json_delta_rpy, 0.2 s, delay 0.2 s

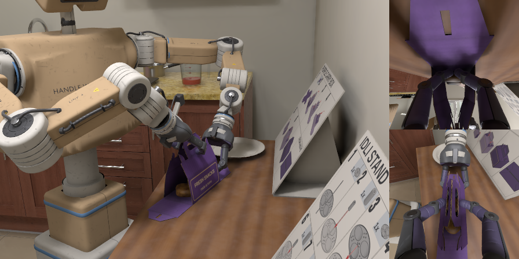R 387 37 970, -5 74 -67, 100 6 -1, 26, tips 0 -25 144, 0 18 143. L 382 101 876, 4 -70 -71, 100 6 0, 1, tips 0 8 145, 0 -9 146. Base. Camera 944 -751 1323, -54 79 -30, 83 56 -4

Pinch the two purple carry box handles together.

{"right": {"position": {"x": -0.7, "y": 6.0, "z": -0.6}, "rotation": {"roll": -0.7, "pitch": 0.2, "yaw": 0.0}, "grip": 0.00, "thumb": {"thumb_x": 0.0, "thumb_y": 2.9, "thumb_z": 0.3}, "index": {"index_x": 0.0, "index_y": -2.4, "index_z": 0.4}}, "left": {"position": {"x": -0.1, "y": 0.3, "z": 0.0}, "grip": 0.14, "thumb": {"thumb_x": 0.0, "thumb_y": 0.9, "thumb_z": 0.0}}}
